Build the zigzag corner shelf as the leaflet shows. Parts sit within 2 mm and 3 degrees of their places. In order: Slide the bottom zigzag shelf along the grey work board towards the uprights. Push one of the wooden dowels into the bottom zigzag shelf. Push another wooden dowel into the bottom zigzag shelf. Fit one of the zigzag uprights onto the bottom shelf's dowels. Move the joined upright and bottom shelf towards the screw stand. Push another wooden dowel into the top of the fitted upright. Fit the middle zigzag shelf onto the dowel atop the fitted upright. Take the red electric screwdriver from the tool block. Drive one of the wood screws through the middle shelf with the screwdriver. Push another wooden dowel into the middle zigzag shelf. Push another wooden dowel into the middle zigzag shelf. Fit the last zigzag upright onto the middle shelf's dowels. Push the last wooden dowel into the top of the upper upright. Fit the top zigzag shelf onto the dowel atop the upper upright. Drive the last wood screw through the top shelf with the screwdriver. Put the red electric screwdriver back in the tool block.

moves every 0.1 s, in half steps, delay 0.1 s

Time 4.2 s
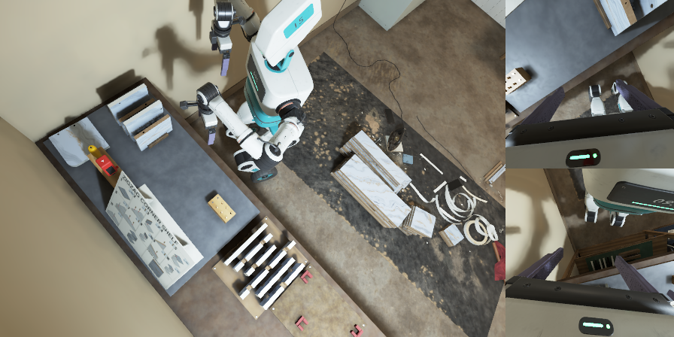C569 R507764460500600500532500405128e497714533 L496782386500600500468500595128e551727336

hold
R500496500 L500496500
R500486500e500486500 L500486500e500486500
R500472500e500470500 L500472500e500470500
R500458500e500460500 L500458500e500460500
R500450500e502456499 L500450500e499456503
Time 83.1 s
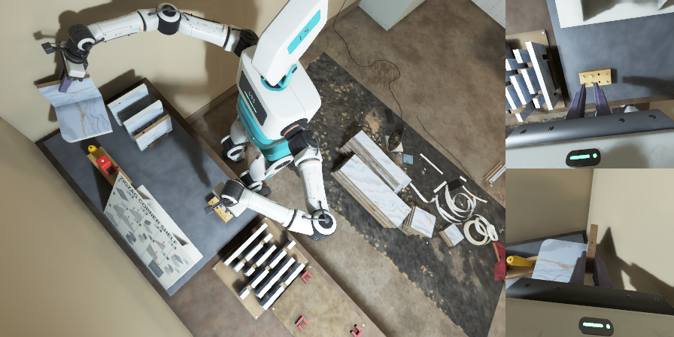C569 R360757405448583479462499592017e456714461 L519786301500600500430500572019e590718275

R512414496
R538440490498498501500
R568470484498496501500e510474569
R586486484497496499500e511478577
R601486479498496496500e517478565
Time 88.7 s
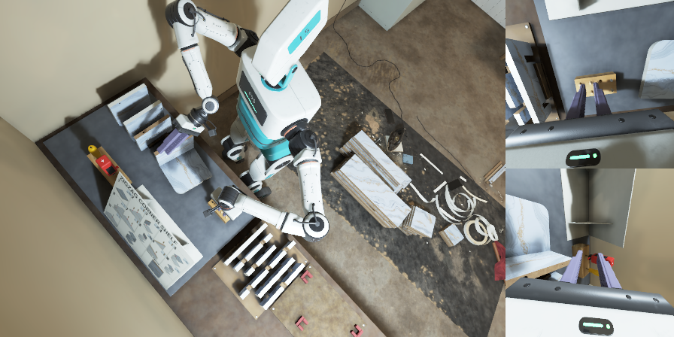C569 R456769350437555446454417469037e472686439 L519806301500600500431500572019e587724274

R488480470525458532500e516478505
R489482470525458532500e505490511
R490482471526456534500e486508525
R488484472524456535500e473522531
R488484472523458533500e471526532
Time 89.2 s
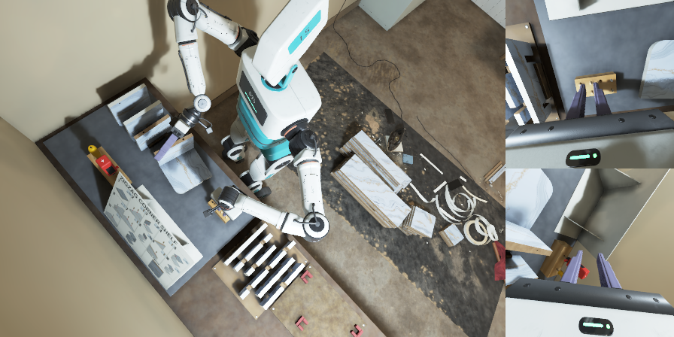C569 R453764342445550434500420439037e474682442 L519806301500600500431500572019e587723274

R491484473525458532500e475524530
R492484475526458534500e479520526
R492484475524456535500e485516523
R492486475524456535500e490510516
R492486475524456535500e497504508
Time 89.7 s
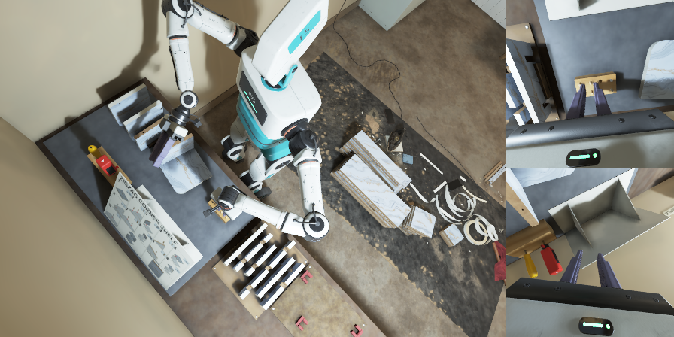C569 R450760335457551425549444434037e468688449 L519806301500600500431500572019e587723274

R494486474526456534500e506492499
R493488477526458534500e520474486
R493488477524458535500e532462475
R493488481521466528500e535464471
R495490485515474522500e540462469
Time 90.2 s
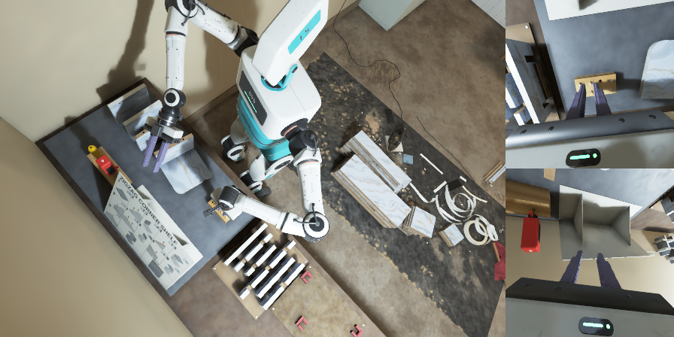C569 R448757328471557423585479452037e471684447 L519806301500600500431500572019e587723274

R501498488515476517500e565448447
R494492487511482517500e567454447
R489486487505488515500e517490485
R497496495506488508500e467524519
R499500498507488505500
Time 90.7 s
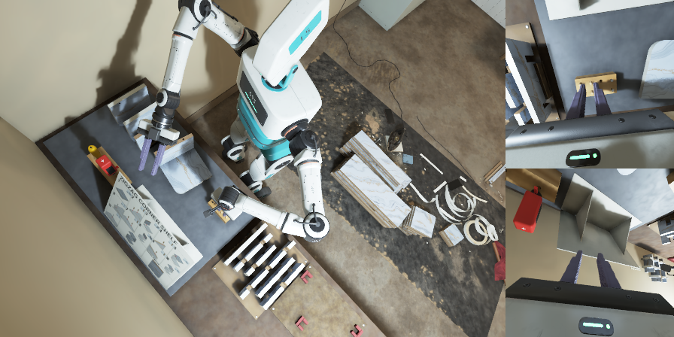C569 R447755325475561424594497466037e483675437 L519806301500600500431500572019e587723274

R499500498505492506500e467528519
hold
hold
hold
L500516500
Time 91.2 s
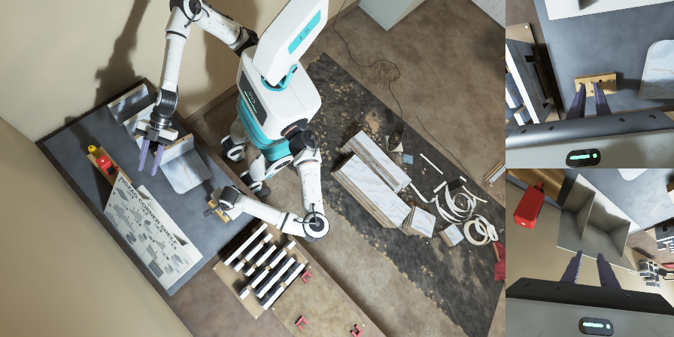C569 R447754324477562425596500471037e476680442 L519806301500600500431500572019e587724274

R500500500 L498532501
L498536501500502500500
L500530500
L500526500
L500522500
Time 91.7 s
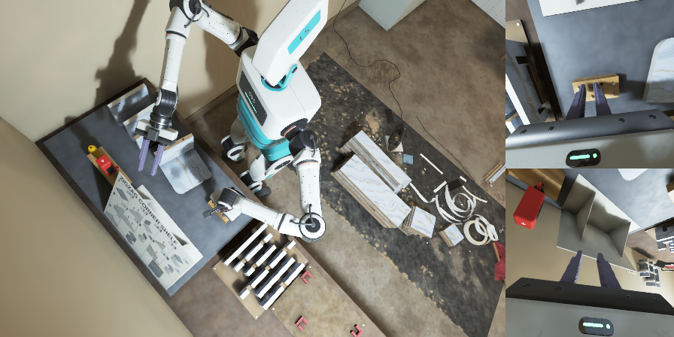C569 R447754324477562425596500471037e476680442 L518813301500600500432500573019e586726274

L500512500
hold
L500500500
L500500500500500500481
hold
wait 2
